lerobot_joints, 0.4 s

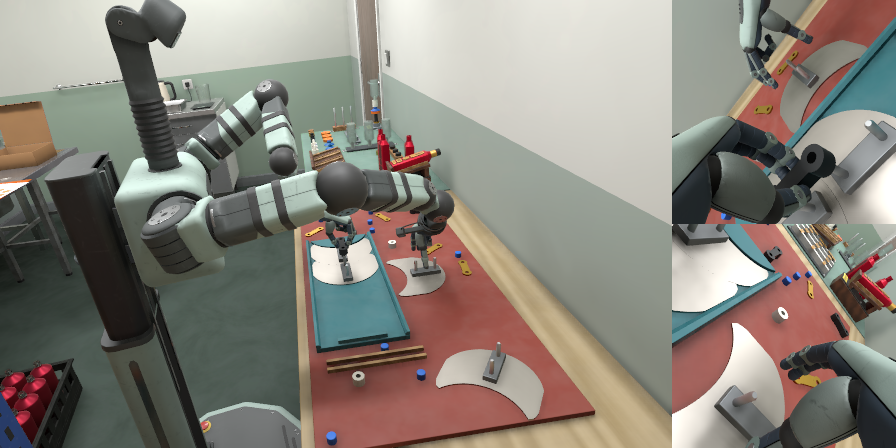R joints 106 18 47 64 16 -42 -94, 600 -73 869, -1 1 -100, 19 98 1, 80, tips 13 -7 104, 20 85 105, 6 85 106, -8 34 55. L joints 123 12 60 130 62 27 14, 428 39 890, 3 -1 -100, -98 17 -4, 10, tips 12 -27 104, 20 -49 105, 6 -49 105, -8 -36 47. Torso joints 681. Base. Camera 181 -954 1434, 21 88 -43, 96 -28 -10
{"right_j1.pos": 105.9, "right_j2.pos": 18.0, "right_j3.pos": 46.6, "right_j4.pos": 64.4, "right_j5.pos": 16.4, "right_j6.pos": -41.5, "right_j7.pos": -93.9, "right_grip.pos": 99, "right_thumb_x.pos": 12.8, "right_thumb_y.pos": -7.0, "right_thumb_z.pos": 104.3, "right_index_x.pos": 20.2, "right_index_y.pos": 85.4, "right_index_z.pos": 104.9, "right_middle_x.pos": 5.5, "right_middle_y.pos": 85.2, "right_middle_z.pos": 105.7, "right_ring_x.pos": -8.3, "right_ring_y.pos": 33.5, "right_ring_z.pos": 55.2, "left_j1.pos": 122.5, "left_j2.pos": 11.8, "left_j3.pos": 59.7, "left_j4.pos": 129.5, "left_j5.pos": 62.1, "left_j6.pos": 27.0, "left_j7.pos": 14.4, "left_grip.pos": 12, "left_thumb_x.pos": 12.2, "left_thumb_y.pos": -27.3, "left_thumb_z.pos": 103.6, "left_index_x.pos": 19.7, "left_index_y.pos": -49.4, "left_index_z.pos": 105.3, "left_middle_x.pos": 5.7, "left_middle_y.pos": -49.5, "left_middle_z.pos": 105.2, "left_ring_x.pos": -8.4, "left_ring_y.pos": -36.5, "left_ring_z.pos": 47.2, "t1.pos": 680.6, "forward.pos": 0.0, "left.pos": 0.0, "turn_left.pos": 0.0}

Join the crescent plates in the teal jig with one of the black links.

{"right_j1.pos": 105.9, "right_j2.pos": 18.0, "right_j3.pos": 46.6, "right_j4.pos": 64.4, "right_j5.pos": 16.4, "right_j6.pos": -41.5, "right_j7.pos": -93.9, "right_grip.pos": 99, "right_thumb_x.pos": 12.9, "right_thumb_y.pos": -7.0, "right_thumb_z.pos": 104.4, "right_index_x.pos": 20.1, "right_index_y.pos": 85.4, "right_index_z.pos": 104.9, "right_middle_x.pos": 5.5, "right_middle_y.pos": 85.0, "right_middle_z.pos": 105.8, "right_ring_x.pos": -8.4, "right_ring_y.pos": 33.5, "right_ring_z.pos": 55.3, "left_j1.pos": 121.7, "left_j2.pos": 11.3, "left_j3.pos": 59.1, "left_j4.pos": 129.2, "left_j5.pos": 61.9, "left_j6.pos": 28.0, "left_j7.pos": 14.8, "left_grip.pos": 0, "left_thumb_x.pos": 12.9, "left_thumb_y.pos": -41.4, "left_thumb_z.pos": 98.7, "left_index_x.pos": 18.3, "left_index_y.pos": -42.0, "left_index_z.pos": 102.0, "left_middle_x.pos": 5.0, "left_middle_y.pos": -41.5, "left_middle_z.pos": 101.7, "left_ring_x.pos": -8.4, "left_ring_y.pos": -36.6, "left_ring_z.pos": 47.2, "t1.pos": 680.6, "forward.pos": -0.1, "left.pos": 0.0, "turn_left.pos": 0.0}
